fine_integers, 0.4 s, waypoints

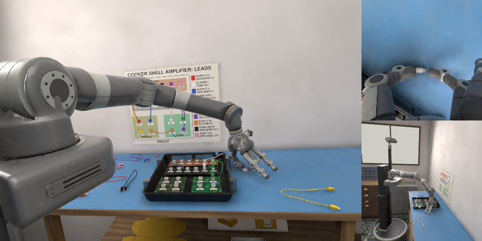R 766 -233 15, 16 -20 -97, -45 -89 10, 25, tips 0 -25 158, 30 124 157, 0 24 160, -30 124 158. Base. Camera -128 -424 437, 85 50 -19, 49 -87 -8
76574,-23299,1541,28934,-6698,3076,2541,0,-2511,15752,3034,12418,15706,0,2360,15998,-3034,12357,15808,0,0,0

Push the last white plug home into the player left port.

76558,-22761,653,28692,-6420,3033,1887,0,-2126,15787,3034,12424,15698,0,1910,15998,-3034,12420,15739,0,0,1
